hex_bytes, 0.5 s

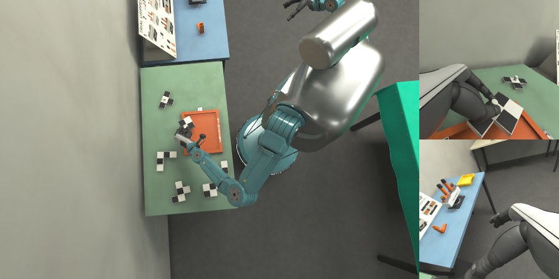R 368 1153 902, -77 59 -22, 1 35 94, 96, tips 15 -12 123, 21 106 124, 4 106 125. L -145 1321 357, 6 63 78, 100 0 -8, 3, tips 15 -32 124, 16 -56 125, 7 -44 66. Base. Camera 1399, -1 98 22, 100 1 0

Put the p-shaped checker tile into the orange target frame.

80080080080080080000080080080080080080080080080081B87E85148981EA9CFFF800800800800800800800800800800800800
